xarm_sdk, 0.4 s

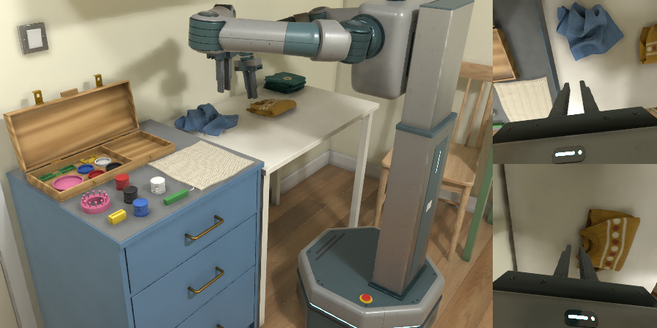R 697 -87 804, -21 0 -98, -98 4 21, 19. L 538 288 972, 0 0 -100, 0 -100 0, 26. Base. Camera -596 1575 1548, 55 -69 -46, -78 -63 1
right.set_servo_cartesian([697.2, -87.5, 803.6, 168.0, -0.3, -92.2])
right.set_gripper_position(129)
left.set_servo_cartesian([537.7, 287.8, 972.0, -179.7, -0.1, -0.2])
left.set_gripper_position(171)
base.move(0.0, 0.0, 0.0)

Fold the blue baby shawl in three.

right.set_servo_cartesian([696.6, -90.0, 831.5, 172.0, -0.4, -92.2])
left.set_servo_cartesian([537.6, 287.6, 972.1, -179.7, -0.1, -0.2])
base.move(0.1, 0.0, 0.0)
